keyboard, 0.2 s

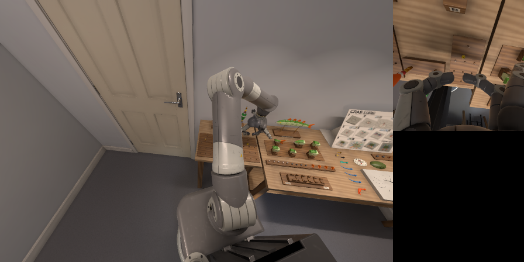R 381 730 570, -1 100 -1, 100 1 -3, 16, tips 0 -21 157, 30 122 159, 0 19 160, -30 125 157. Camera 871, 0 77 64, 100 0 0

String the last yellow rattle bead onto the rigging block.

> d10 f35 w5 e3
